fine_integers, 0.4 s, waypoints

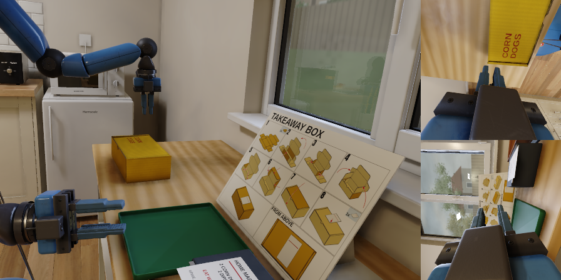R 431 -565 132, 96 -26 9, 3 -22 -97, 30. L 617 138 178, 3 0 -100, -100 6 -4, 13. Base. Camera 373 -1097 417, 37 89 -26, 93 -36 7
43076,-56503,13202,-11852,12485,-16018,3037,61723,13766,17836,-21401,22685,-418,1302,0,0,0

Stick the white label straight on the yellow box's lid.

39856,-60816,12955,-11347,13105,-13132,3037,61763,13780,17795,-21404,22667,-414,1302,-20,-4,-2
